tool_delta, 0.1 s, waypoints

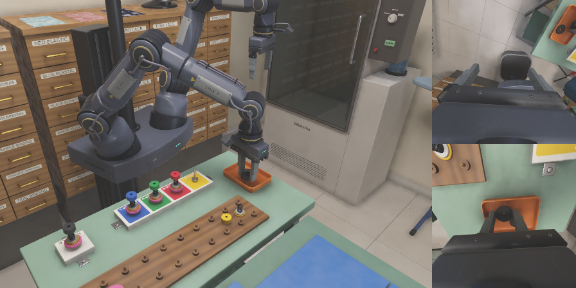R 103 587 828, 0 100 0, -67 0 75, 38. L 161 364 1142, 0 100 0, -54 0 -84, 110. Base. Camera 624, 1 50 86, 100 -1 0

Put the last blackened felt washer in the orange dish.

R500500515500500499494 L500500500500500500500 B501500500
